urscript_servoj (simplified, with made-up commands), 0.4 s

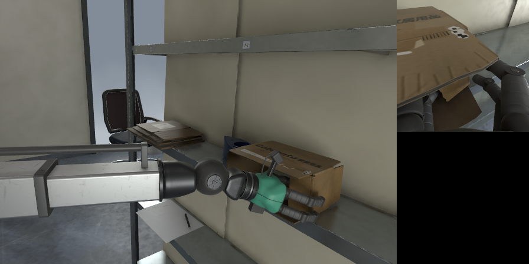R joints 69 132 169 -7 -17 97, 410 -951 952, 31 -91 -29, -94 -33 0, 33, tips 18 -25 146, 18 24 146, -18 24 146, -18 -24 146. Torso joints 692. Camera -156 -768 1242, 96 13 -25, 15 -99 4
servoj([1.2007, 0.132, 0.169, -0.1194, -0.2915, 1.6947])
rq_move(188)
set_thumb([0.018, -0.025, 0.146])
set_index([0.018, 0.024, 0.146])
set_middle([-0.018, 0.024, 0.146])
set_ring([-0.018, -0.024, 0.146])
set_torso([0.692])

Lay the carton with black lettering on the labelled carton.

servoj([1.2312, 0.137, 0.174, 0.3113, -0.3061, 1.2416])
rq_move(211)
set_thumb([0.018, -0.018, 0.147])
set_index([0.018, 0.018, 0.147])
set_middle([-0.018, 0.018, 0.147])
set_ring([-0.018, -0.018, 0.147])
